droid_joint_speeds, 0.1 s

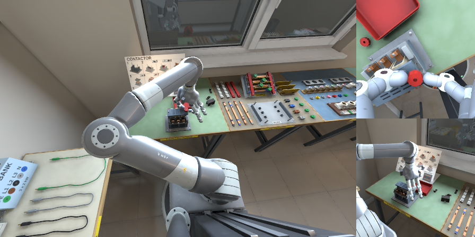R joints -79 66 -105 123 27 109 40, 458 75 130, 0 0 -100, -52 -85 0, 25, tips 0 -25 158, 30 109 169, 0 23 159, -30 107 170. Torso joints 644. Base. Head -3 56. Camera 11 153 702, 56 -3 -83, -6 -100 0

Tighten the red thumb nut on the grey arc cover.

[-0.19, -0.62, 0.26, 0.02, -0.03, -0.76, -1.52, 0.84, 0.000, 0.000, 0.000, 0.000, 0.033, -0.033, 0.000, 0.000, 0.000, 0.000, 0.000, 0.000, 0.004, 0.000, 0.000, 0.00, 0.00, 0.00]
